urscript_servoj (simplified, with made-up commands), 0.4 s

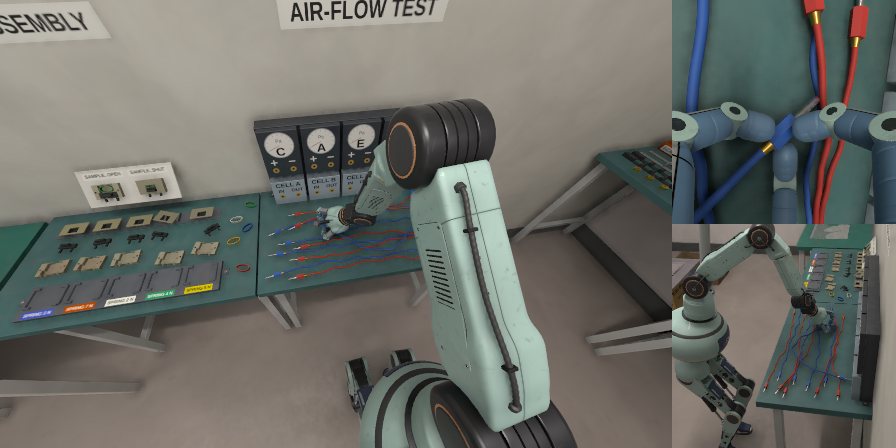R joints -6 40 111 -63 -24 89, 541 154 9, 45 43 -78, 88 -37 31, 15, tips 0 -16 133, 13 8 133, -13 8 133. Torso joints 254. Base. Head -10 54. Camera 44 197 693, 58 -10 -81, -17 -98 0
servoj([-0.1007, 0.6951, 1.9388, -1.0949, -0.4267, 1.5567])
rq_move(228)
set_thumb([0.000, -0.016, 0.133])
set_index([0.013, 0.008, 0.133])
set_middle([-0.013, 0.008, 0.133])
set_torso([0.254])
set_base([0.000, 0.000, 0.0000])
set_head([-0.1746, 0.9426])

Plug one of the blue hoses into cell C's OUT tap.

servoj([-0.1004, 0.7042, 1.9321, -1.0730, -0.4289, 1.5313])
rq_move(235)
set_thumb([0.000, -0.016, 0.132])
set_index([0.011, 0.007, 0.133])
set_middle([-0.011, 0.007, 0.132])
set_base([0.000, 0.000, -0.0001])
set_head([-0.1769, 0.9402])
